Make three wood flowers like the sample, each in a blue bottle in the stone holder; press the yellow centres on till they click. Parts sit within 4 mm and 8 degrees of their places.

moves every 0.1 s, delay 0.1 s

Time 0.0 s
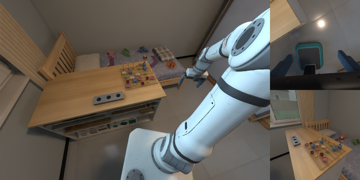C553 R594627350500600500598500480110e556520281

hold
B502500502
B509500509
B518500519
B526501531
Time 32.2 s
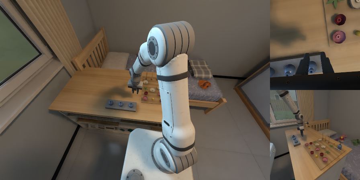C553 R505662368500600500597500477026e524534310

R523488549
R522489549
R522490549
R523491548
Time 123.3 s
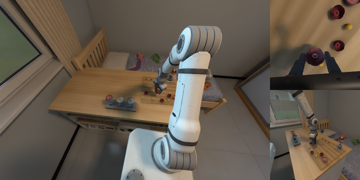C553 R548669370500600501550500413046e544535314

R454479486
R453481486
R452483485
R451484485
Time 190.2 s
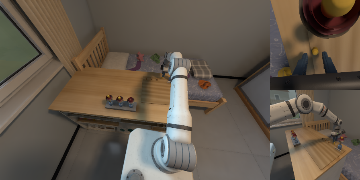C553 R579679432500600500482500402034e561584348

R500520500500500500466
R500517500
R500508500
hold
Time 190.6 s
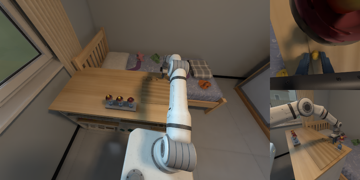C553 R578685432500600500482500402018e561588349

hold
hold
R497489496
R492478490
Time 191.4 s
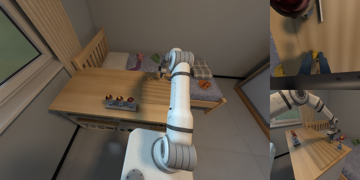C553 R567674420500600501482501402017e555567341

R466482461
R465483461
R465483461
R465484461
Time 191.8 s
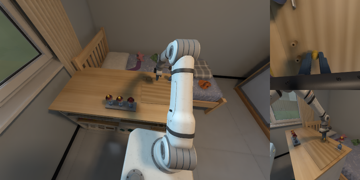C553 R552666403501600501482501402017e547550330

R465485461
R465485461
R465485461
R464486460
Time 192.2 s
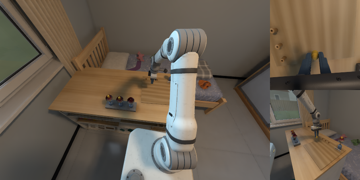C553 R537660387501600501482501402017e539538319

R464487460
R464487460
R465487461
R465488460
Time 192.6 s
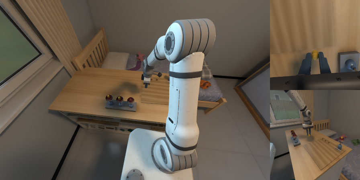C553 R522655370501600500482501402017e533530306

R464489460
R464489460
R464490460
R465492461
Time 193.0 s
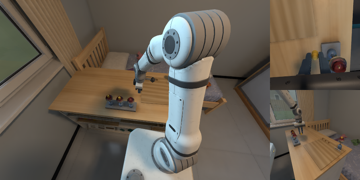C553 R506650353501600500482501402017e528524293

R470497467
R477500476
R487502487
R496501496500500501500
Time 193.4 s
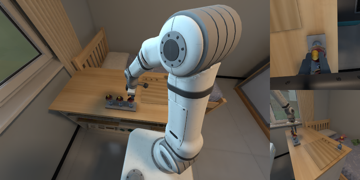C553 R496650342501600500482500402017e525522287

R500500500
hold
R499500500
R497502501
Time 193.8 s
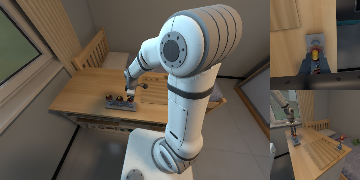C553 R496650342500600500482500402017e525522287

R494504501
R491505501
R491505501
R495506501
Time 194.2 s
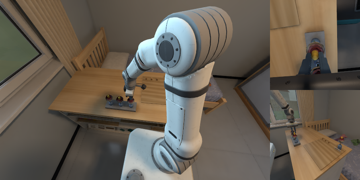C553 R493652343500600500482500402017e523523289

R499506500
R500506500
R500505500
R500504500
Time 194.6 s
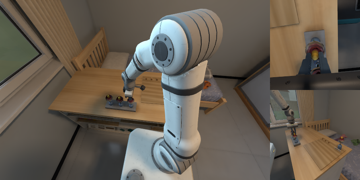C553 R493654343500600500482500402017e521524291

hold
hold
hold
R500500499
R499500498500500500510
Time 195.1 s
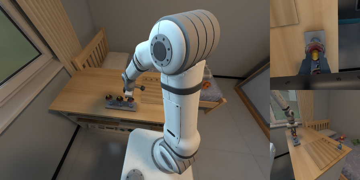C553 R493655343500600500482500402017e521525291

R499500498500500500509
hold
hold
R500499501
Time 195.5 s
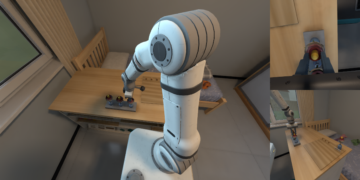C553 R492655342500600500482500402026e521524291

R500493501
R501487501
R501489500
hold
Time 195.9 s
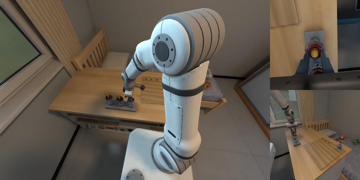C553 R493651343500600500482500402026e523523289

hold
R500500500500500500474
hold
R500500500
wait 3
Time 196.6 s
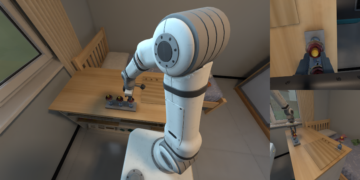C553 R493651343500600500482500402026e523523289

hold
hold
hold
hold
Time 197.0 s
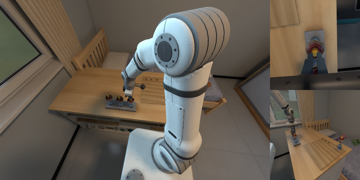C553 R493651343500600500482500402000e523523289

hold
R500502500
R500504500
R500507500
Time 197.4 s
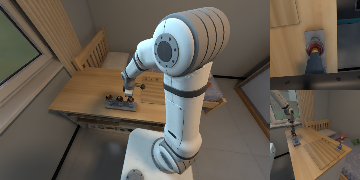C553 R493652343500600500482500402000e522524290

R500508500
R500510499
R500512499
hold
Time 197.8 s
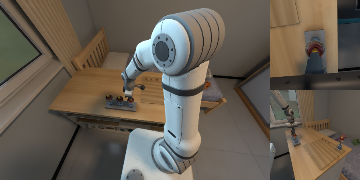C553 R492653343500600501482501402000e522524291

R501510499
R501503499
R501497499499500499526
R500496500
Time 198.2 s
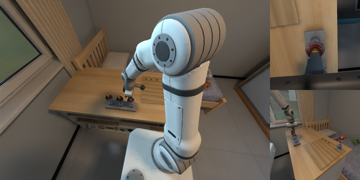C553 R493652342500600500482500402000e522524289

R500496500
hold
hold
hold
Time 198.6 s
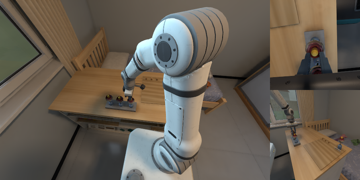C553 R493651343500600500482500402026e522523289

R500501500
R500507500
R500512500
R500510500
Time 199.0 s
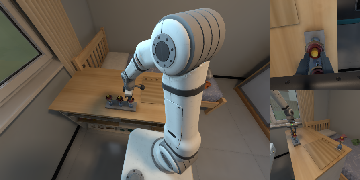C553 R492654343500600500482500402026e521524291

hold
hold
R500500500500500501474
hold
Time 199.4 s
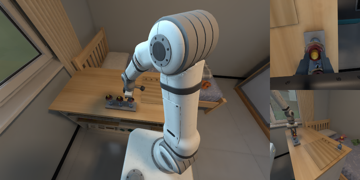C553 R492655343500600500482500402026e521525292

R500500500500500500500
hold
hold
hold
R500499500
